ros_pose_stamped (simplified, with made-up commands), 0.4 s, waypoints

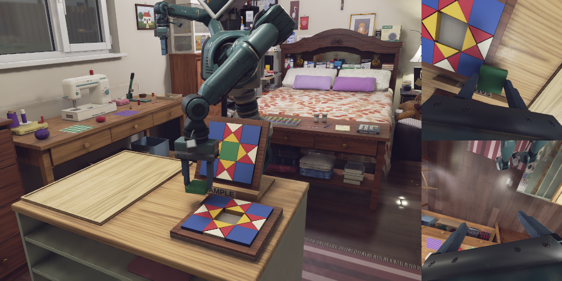R 343 -330 380, 0 0 -100, 0 100 0, 110. L 191 590 76, 0 0 -100, 93 -36 0, 56. Base. Camera 181 1415 461, -3 -95 -31, -100 4 -3
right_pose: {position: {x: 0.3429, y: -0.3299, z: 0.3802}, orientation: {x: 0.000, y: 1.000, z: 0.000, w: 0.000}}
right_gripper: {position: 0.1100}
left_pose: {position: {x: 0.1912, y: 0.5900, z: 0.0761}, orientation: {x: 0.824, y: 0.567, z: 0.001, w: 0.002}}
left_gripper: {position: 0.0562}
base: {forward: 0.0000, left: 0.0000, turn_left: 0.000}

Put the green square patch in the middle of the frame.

right_pose: {position: {x: 0.3431, y: -0.3298, z: 0.3803}, orientation: {x: 0.000, y: 1.000, z: 0.000, w: 0.000}}
left_pose: {position: {x: 0.1371, y: 0.6697, z: 0.0741}, orientation: {x: 0.849, y: 0.528, z: 0.002, w: -0.001}}
left_gripper: {position: 0.0503}
